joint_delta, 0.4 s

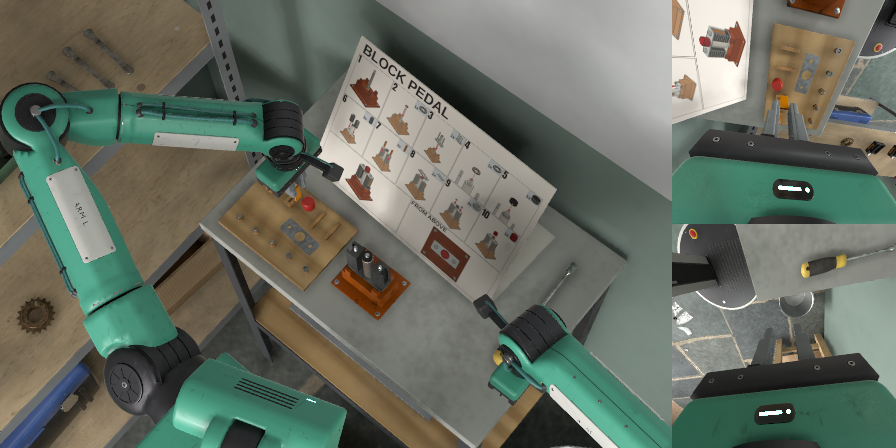R joints 122 41 -110 127 -69 78 -11, 425 -143 204, -1 1 -100, 100 0 -1, 29. L joints -45 116 35 120 100 -70 -45, 479 371 116, 1 0 -100, -100 0 -1, 13. Torso joints 605. Base. Camera -24 -319 1857, 26 31 -91, 66 -75 -7

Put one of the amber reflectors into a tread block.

R501500501500501501500500 L516593569535577490605487 T499 B500500500
